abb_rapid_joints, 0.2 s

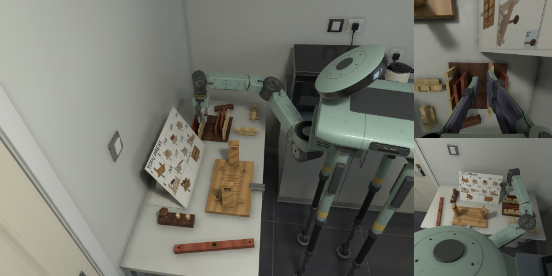R joints 55 106 -79 80 -76 103 -71, 775 -131 154, 0 0 -100, 99 15 0, 16. Torso joints 609. Base. Camera 259 1049 1227, 28 -67 -69, -94 -33 -7
MoveAbsJ [55.5,105.6,-79.1,80.2,-76.0,102.8,-70.9], vmax, fine, tool0;
g_MoveTo 15.8;
Set_torso [609.0];
Set_base [0.0,0.0,0.0];

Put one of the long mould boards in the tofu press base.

MoveAbsJ [53.7,104.9,-80.7,73.4,-78.0,102.7,-76.1], vmax, fine, tool0;
g_MoveTo 30.0;
Set_base [-0.1,0.1,0.0];
